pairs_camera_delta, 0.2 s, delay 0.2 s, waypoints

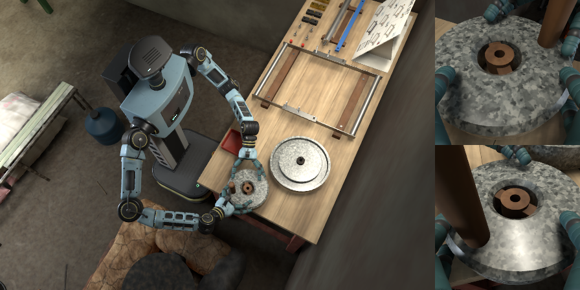R 92 228 1469, 62 -40 68, 74 58 -34, 104, tips 19 -60 131, 19 60 131, -19 81 122, -19 -66 129. L 133 142 1502, -6 99 14, -99 -7 13, 104, tips 19 60 131, 19 -60 131, -19 -81 122, -19 66 129. Base. Camera 2278, -11 -41 -91

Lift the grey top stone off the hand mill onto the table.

R: position x=-3 y=+3 z=-3 rotation rx=+0.8 ry=+1.7 rz=+1.3 thumb thumb_x=+0 thumb_y=+0 thumb_z=+0 index index_x=+0 index_y=+1 index_z=+0 middle middle_x=+0 middle_y=-65 middle_z=+9 ring ring_x=+0 ring_y=+51 ring_z=+2 | L: position x=+2 y=-6 z=+0 rotation rx=-1.2 ry=+0.9 rz=+0.9 grip=+1 thumb thumb_x=+0 thumb_y=+0 thumb_z=+0 index index_x=+0 index_y=-1 index_z=+1 middle middle_x=+0 middle_y=+65 middle_z=+9 ring ring_x=+0 ring_y=-49 ring_z=+2 | base forward=+0 left=+0 turn_left=+0.0
